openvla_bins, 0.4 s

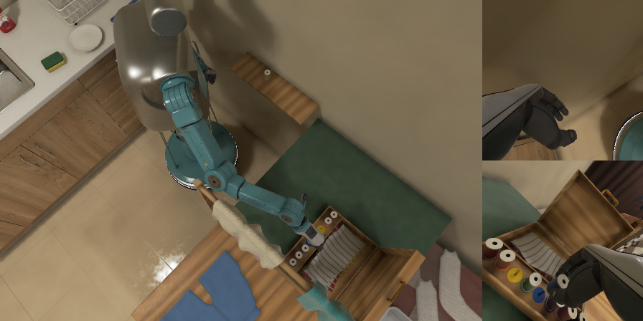R 272 301 1286, 10 40 91, 71 61 -35, 20, tips 15 27 124, 21 63 125, 4 62 126. L -190 -457 2015, -15 58 80, -57 61 -55, 30, tips 15 -24 124, 21 -69 125, 4 -69 125. Base. Camera 2226, -6 -35 -94

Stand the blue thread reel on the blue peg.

129 133 137 128 128 128 14 128 128 128 128 128 128 128 128 128 128 128 128 128 128 128 80 128 128 128 128 128 128 128 128 128 128 128 128
